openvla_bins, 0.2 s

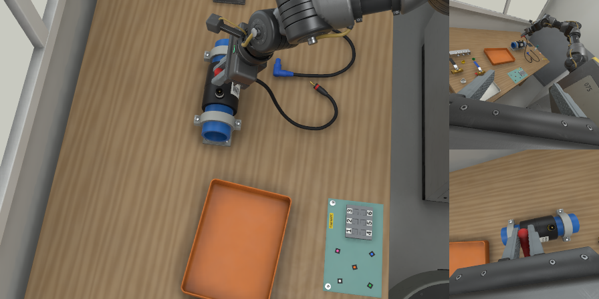R -11 -152 1114, -47 26 84, 12 -93 35, 16. L 362 476 613, -34 -68 65, 84 -53 -13, 110. Camera 1172, -2 -36 -93

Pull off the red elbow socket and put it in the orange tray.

128 127 118 128 128 128 1 128 128 128 128 128 128 255
